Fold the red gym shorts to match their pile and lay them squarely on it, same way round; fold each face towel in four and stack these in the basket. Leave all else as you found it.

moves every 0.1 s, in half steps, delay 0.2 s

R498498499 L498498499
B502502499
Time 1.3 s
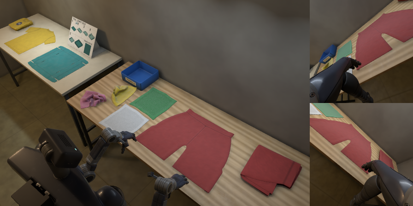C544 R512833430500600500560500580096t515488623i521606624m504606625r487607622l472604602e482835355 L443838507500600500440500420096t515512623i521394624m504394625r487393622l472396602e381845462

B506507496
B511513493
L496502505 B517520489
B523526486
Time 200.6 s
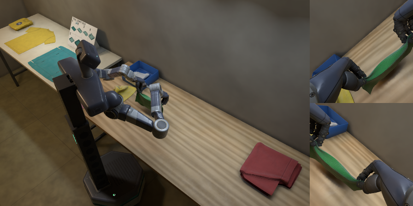C544 R491835597484599495554513583002t515538625i521553626m504556624r487549621l472551609e494793500 L455835632496599484421487440000t515463625i522449626m503447626r487453622l473451610e391823672

hold
hold
hold
R498498499
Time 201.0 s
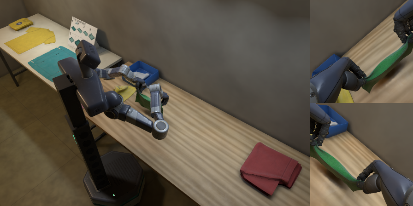C544 R491835597483599495554513583002t515538625i521553626m504556624r487549621l472551609e494793499 L455835631496599484421487440000t515463625i522449626m503447626r487453622l473451610e391823672

hold
hold
hold
hold
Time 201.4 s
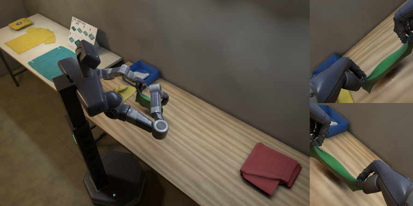C544 R491835597483599495554513583002t515538625i521553626m504556624r487549621l472551609e494793500 L455835631496599484421487440000t515463625i522449626m503447626r487453622l473451610e391823672

hold
hold
hold
hold
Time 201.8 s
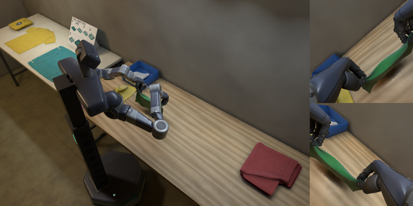C544 R491835597483599495554513583002t515538625i521553626m504556624r487549621l472551609e494793500 L455835631496599484421487440000t515463625i522449626m503447626r487453622l473451610e391823672

hold
hold
hold
hold
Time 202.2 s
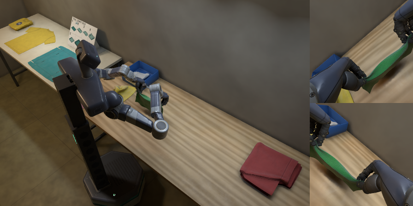C544 R491835597483599495554513583002t515538625i521553626m504556624r487549621l472551609e494793500 L455835631496599484421487440000t515463625i522449626m503447626r487453622l473451610e391823672

R499504502497500501500 L499504502497502501500e494496504
R503508503496500505500 L501508503497502503500e491490509
R504512506496500505500 L504512506496500505500e492488512
R506514507496500505500 L505514509496498505500e493492510
R506514507494500504500 L503514508493500506500e491498505
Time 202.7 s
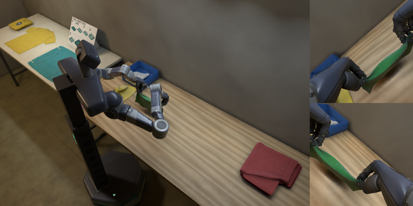C544 R492836597481598493554516583002t515538625i521553626m504556624r487549621l472551609e494793501 L456836632494598482421484441000t515463625i522449626m503447626r487453622l473451610e390821674

R506514507494500504500 L505516509493500506500e490502502
R507516510494500504500 L507518510496500505500
R509518510496500505500 L509518510496500505500
R512520512496500505500 L510520513494500504500
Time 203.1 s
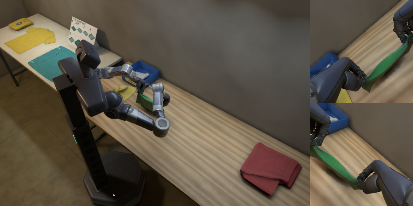C544 R493841600478597488553522582002t515538625i521553626m504556624r487549621l472551609e496794505 L458841634490597477422478442000t515463625i522449626m503447626r487453622l473451610e388821674

R511520514496500505500 L511520514494500504500
R513520515494500504500 L512522516496500505500
R514522517494500504500 L514522517496500505500
R516522518495500506500 L513522519496500505500
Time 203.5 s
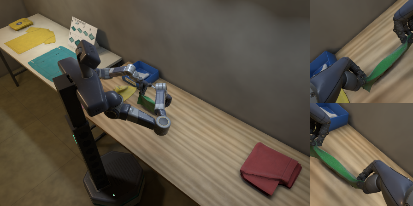C544 R496845602474595485552527581002t515538625i521553626m504556624r487549621l472551609e497795510 L460845636487595473423473443000t515463625i522449626m503447625r487453622l473451610e386823674

R516522518495500506500 L515522520496500505500
R516522518494500504500 L515522520493500506500
R518522519494500504500e506498531 L516522518493500506500
R518522519496500505500 L517522521496500505500
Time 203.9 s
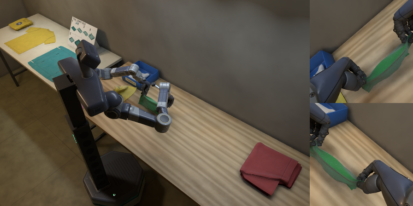C544 R500850606470593481551533580002t515538625i521553626m504556624r487549621l472551609e498797517 L464850641482593469424467444000t515463625i522449626m503448625r487453622l473451610e386823673

R518522519496500505500t504533484 L517522521496500505500
R518522519496500505500 L515522520496500505500
R518520519494500504500 L517522521497500503500
R515520520494500504500 L517520521497500503500
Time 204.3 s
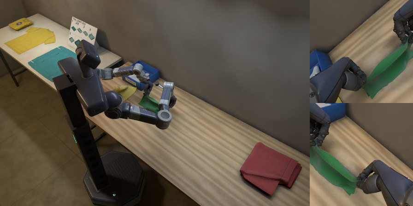C544 R504855611466591477549538578002t515538625i521553626m504556624r487549621l472551609e499797524 L468855645478591465426461446000t515463625i522449626m503448625r487453622l473451610e388823673

R515518520496500505500l500499500 L517518521496500505500
R518518519497500503500 L515518520496500505500
R519518517497500503500 L516518518496500505500
R517516516497500503500 L516516518497500503500
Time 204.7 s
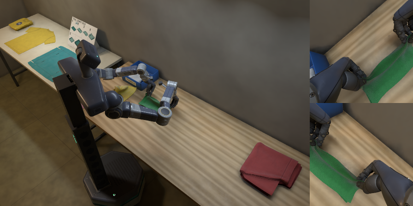C544 R508860615463589473548543577002t515538625i521553626m504556624r487549621l472551609e498798533 L472860650475589462427457447000t515463625i522449626m503448625r487453622l473451610e391823673

R514516517497500503500 L514516517497500503500
R514514517497500503500 L514514517497500503500
R513512515497500503500 L512514516497500503500
R514512513497500503500 L511512514497500503500
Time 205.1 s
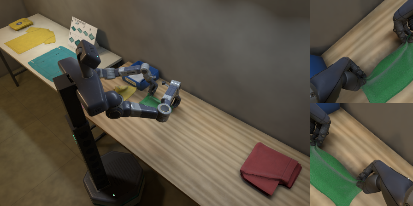C544 R512864620460587470546547575002t515538625i521553626m504556624r487549621l472550609e497799541 L476864654472587458428452449000t515463625i522450626m503448625r487453622l473451610e394821672

R512512512497500503500 L511510514497500503500
R510508511497500503500 L511510514
R510508511 L510508511499500502500
R509506510499500502500 L507506510
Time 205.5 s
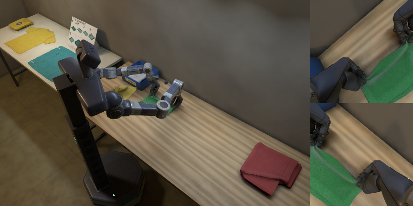C544 R514867623458585468545550574002t515538625i521553626m504556624r487549621l472550609e495799548 L478867657470585456429449450000t515463625i522450626m503448625r487453622l473451610e397820672

R506506507 L505506509497500501500
hold
R500500500498500499500 L500500500
R499498497
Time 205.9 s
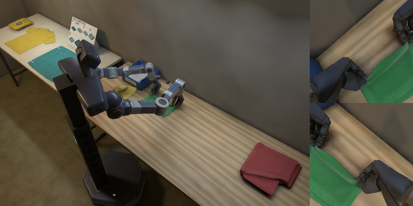C544 R516869625456584467544552573001t515538625i521553626m504556624r487549621l472550609e494799553 L480869659469584455430448451000t515463625i522450626m504449625r487453622l473451610e399819671

hold
Rt504532485l500501500 Lm501507496
Rt503523490i499487495m500499499r500504501l500504500 L498498499t503477490i498512495m501502498r500496500l499496500
R498498499t501505497i500502499m500505501r500511501l499510500 Lt501495497i499497499m501493499r500486501l497488501
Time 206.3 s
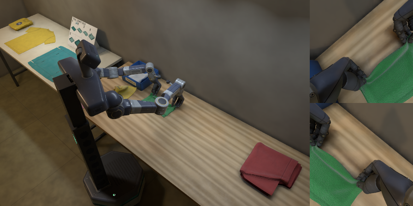C544 R517869625457584466544552573002t515538625i521553626m504556624r487549621l472551609e494799553 L480869659469584455430448451000t515463625i522450626m504449625r487453622l473451610e399819671

Rt500492499i500512499m500509501r500515500l500517500 Lt500508500i499487501m500489500r499484500l499485500
Rt500489500i499513499m500508501r501511499l500513500 Lt500511500i499486499m500487500r501489500l500485500
Rt501487501i499513499m500506501r500508499l501507500 L498498499t501513501i500486499m500490501r500492499l501492499
Rt500494501i500505500m500502501r500504500l501503500 Lt500506500i500494499m500495501l501495499
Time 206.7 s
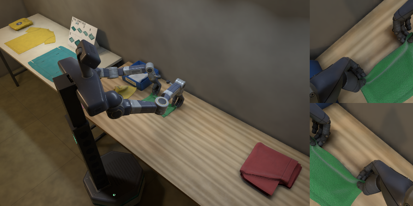C544 R517868625457584466544552573015t515533624i521562625m504564625r487562622l472566610e494799553 L480869660469584455430448451013t515467624i521439626m504438625r487438622l471436610e399819671

Rt500499500 Lt500501500i500499500m500499501r500497500
Ri500498500 Lm500501500
R498496499
Ri500499500 L498496499i500501500
hold
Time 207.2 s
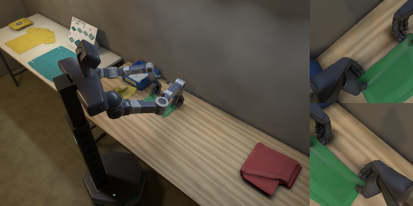C544 R517868625457584466544552573024t515528624i521566625m504566626r487566622l473568610e494799553 L480869660469584455430448451024t515473624i521434625m504434625r487434622l472431609e399819671

R499496497 L500496500
hold
hold
hold
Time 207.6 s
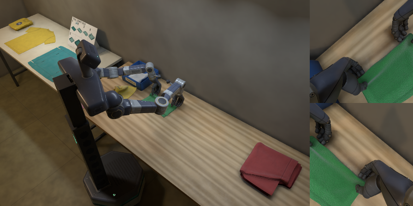C544 R517868625457584466544552573023t515528624i521566625m504566626r487566622l473568610e494799553 L481868660469584455430448451023t515472624i521434625m504434625r488434622l472431609e399819672

hold
R506482507504500495500 L506482507506500496500
R512466516510500491500e506482496 L513466515510500491500
R510456513515500487500e514478478 L510456513512500488500
R503450503515500485500 L503450503515500485500
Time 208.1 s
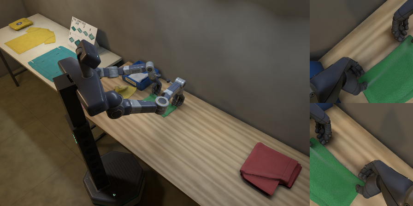C544 R519864627459586470546548575023t515528624i521566625m504566626r487566622l473568610e495797553 L482865662472586458429452449023t515472624i521434625m504434625r488434622l472431609e399818672

R496450494516500483500 L496448494518500484500
R490452489518500484500 L490452489516500483500
R485460485515500487500 L487462485513500486500
R485472485511500490500 L487472485511500490500
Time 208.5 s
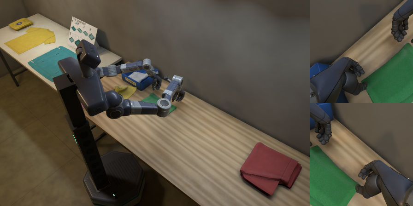C544 R519854627471594481551532580023t515528624i521566625m504566626r487566622l473568610e499794540 L483854662483594469424468444023t515472624i521434625m504434625r488434622l472431609e395817675

R491486491 L491486491507500494500
hold
hold
R499498497500500500500
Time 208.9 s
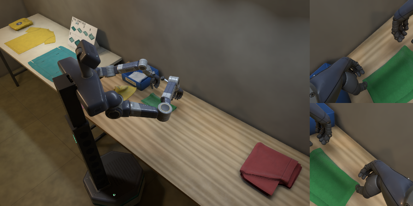C544 R517850626475596486552525581023t515528624i521566625m504566626r487566622l473568610e499794534 L481850660488596475422475442023t515472624i521434625m504434625r488434622l472431609e393818675

L499498497
hold
L500498496
R498500499
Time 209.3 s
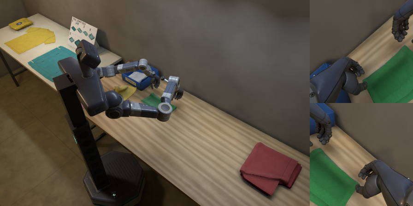C544 R517850626475596486552525581023t515528624i521566625m504566626r487566622l473568610e499794534 L481851660488596475422475442023t515472624i521434625m504434625r488434622l472431609e393818675

hold
hold
hold
R499494487503500499500 L495494496501504498500t500509500i500491500m500491500r500491500l500492500e499494506
R501490474503500497500e502496470 L494490493502510496500t500517500i500483500m500483500r500483500l500483500
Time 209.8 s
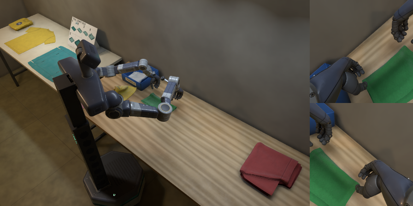C544 R517850626475596486552525581023t515528624i521566625m504566626r487566622l473568610e499794534 L481851660488596474422475442023t515472624i521434625m504434625r488434622l472431609e393818675

R502488466504500495500 L495488491503514497500t500516500i500484500m500486500
R502486461504500495500 L494488489504518495500m500490500r500490500
R504486458504498495500 L494488489504520495500
R503484455505498494500 L494490489504520495500
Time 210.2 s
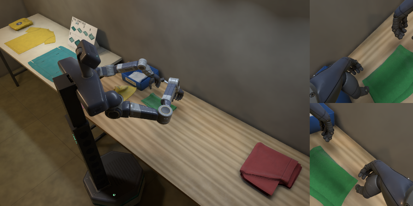C544 R518848619478597489553521582023t515528624i521566625m504566626r487566622l473568610e500793526 L481848658488597478416478450055t515488624i521418625m504419625r487417622l472415609e392817676

R502482452506500492500 L495488487504522495500
R503482449505500494500e491496446 L494488484505524494500
R504484447505498494500e488498444 L495490482505524494500
R502484446506498492500e484502442 L497492483505526494500
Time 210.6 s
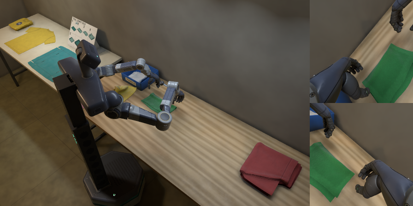C544 R519845609483598493553515583023t515528624i521566625m504566626r487566622l473568610e498794513 L480846656488598484408483465058t515490624i521417625m504417625r487416622l472415609e390817677

R502484446506500492500e480502441 L497492481506528492500
R503486444506500492500 L497492481506528492500
R501488444509498491500 L496494480505530494500
R500492445509498491500 L496496479503530493500
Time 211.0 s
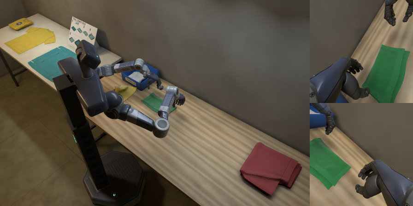C544 R521842597490599498554507584023t515528624i521566625m504566626r487566622l473568610e493794499 L480845652491599490402490484058t515490624i521417625m504417625r487416622l472414609e388817677

R499494447505500494500 L498498479503530493500
R498498451502502495500 L499500482505530494500e497496503
R499500453502502495500 L500502480502530495500e500494504
R499500453502504496500 L500504480502530496500
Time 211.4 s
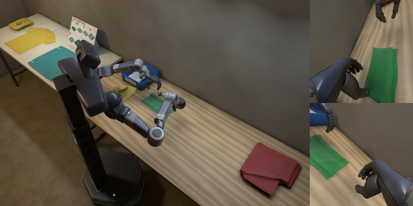C544 R521840585496600503554500584023t515528624i521566625m504566626r487566622l473568610e486797487 L480844648495600496400495508058t515490624i521417625m504417625r487416622l472414609e387818678

R498500455501504498500e473496466 L503508479502530496500
R497498457499504497500e474494469 L505510478501530498500
R498498460499504497500 L505512478499530497500
R497500463499502497500 L505512478500528496500
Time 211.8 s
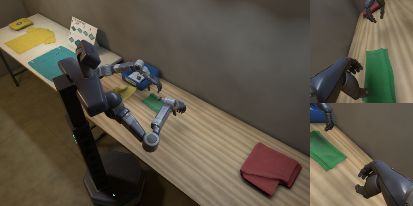C544 R522840575499600504556497583023t515528624i521566625m504566626r487566622l473568610e479798479 L481846643496600498405497531058t515490624i521417625m504417625r487416622l472414609e388817677

R496500465499502497500 L507514479502526496500
R497498468501504498500 L506514481501524498500
R497498472501504498500 L506514483501522498500
R495498476501502498500 L506514483501520498500
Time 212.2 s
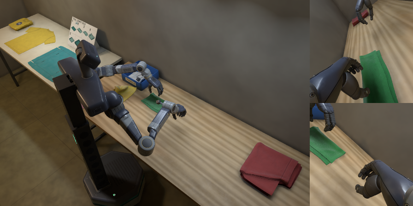C544 R522840567501600504558496581023t515528624i521566625m504566626r487566622l473568610e473799474 L483849639498600499413499550058t515490624i521417625m504417625r487416622l472414609e391818676

R495498478499502497500 L506514483501520498500
R496500480499502497500 L507514485501518498500
R497500483501502498500 L506512487499514497500
R495498487501502498500 L502510490499512497500
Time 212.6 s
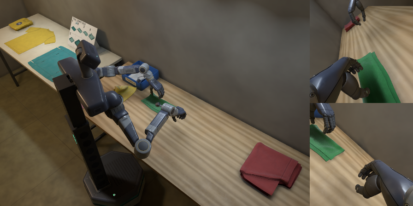C544 R521840562503600504559495580023t515528624i521566625m504566626r487566622l473568610e468800470 L485853635499600500422499563058t515490624i521417625m504417625r487416622l472414609e394818675

L501504494501508498500
R496498498
hold
hold
